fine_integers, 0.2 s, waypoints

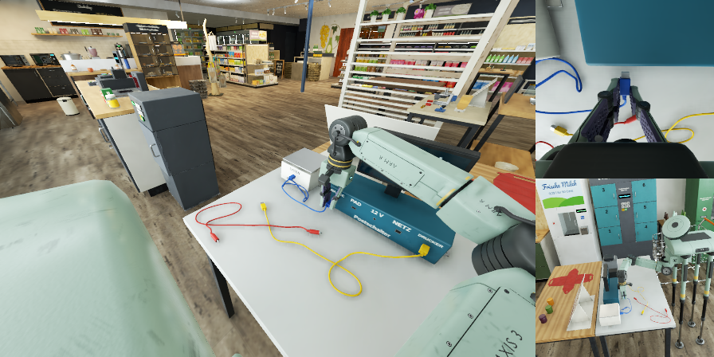R 678 249 58, 0 0 -100, -1 -100 0, 15. Base. Camera 217 63 475, 57 59 -58, 72 -69 0
67750,24910,5775,-31415,111,-8,1498,0,0,0

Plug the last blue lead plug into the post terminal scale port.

67893,24983,5773,-31505,-52,-158,589,-9,-6,0
